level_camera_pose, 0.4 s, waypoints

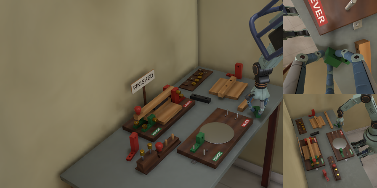R 519 1106 1540, 0 100 0, -1 0 100, 34, tips 0 -24 146, 22 13 146, -22 13 146. Base. Camera 1150, -5 52 85, 100 9 0
R630776635500600500499500600034t500500500i500500500m500500500 B500500500

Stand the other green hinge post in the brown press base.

R630776635500600500499500600020t500508500i494496500m506497500
